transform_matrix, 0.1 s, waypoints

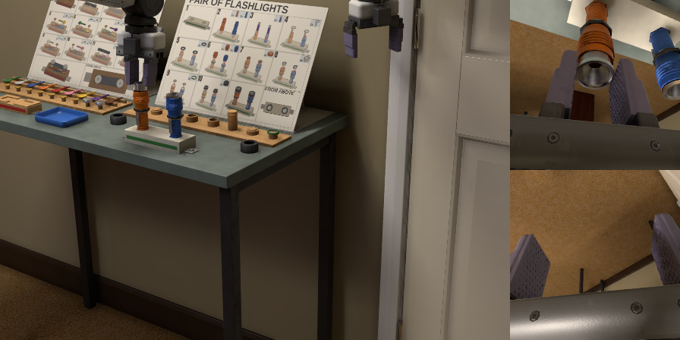R 104 -251 207, 0 -3 -100, 4 -100 3, 94. L 272 227 141, -9 9 -99, -68 -73 0, 32. Base. Camera -1505 541 609, 89 -29 -36, -31 -95 -1
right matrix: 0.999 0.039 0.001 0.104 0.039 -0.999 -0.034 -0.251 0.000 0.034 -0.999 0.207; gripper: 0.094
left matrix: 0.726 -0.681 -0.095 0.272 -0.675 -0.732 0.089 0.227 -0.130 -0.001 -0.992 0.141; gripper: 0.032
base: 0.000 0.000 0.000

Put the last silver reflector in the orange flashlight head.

right matrix: 0.999 0.040 0.005 0.103 0.040 -0.999 -0.021 -0.250 0.004 0.021 -1.000 0.207
left matrix: 0.732 -0.681 -0.001 0.269 -0.681 -0.732 0.002 0.229 -0.002 -0.001 -1.000 0.137; gripper: 0.000
